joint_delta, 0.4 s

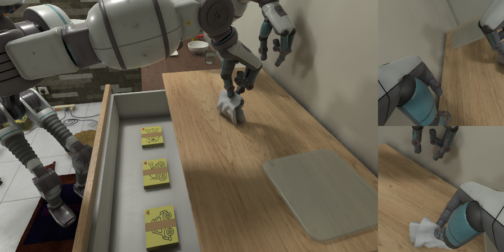R joints 140 -3 -88 47 98 -67 7, 909 261 1038, -9 -2 -100, 70 71 -8, 0, tips 22 49 152, 25 68 154, 9 56 79. L joints 120 44 -39 59 68 -89 -15, 938 481 1079, 1 0 -100, -93 36 0, 22, tips 21 -28 153, 22 -88 155, 9 -54 93. Torso joints 270. Camera 1126 -306 1377, -44 65 -62, 83 56 1

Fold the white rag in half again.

R488616488713425609615500t504532485i506467483m500500500 Lt500500500i500500500m500500500
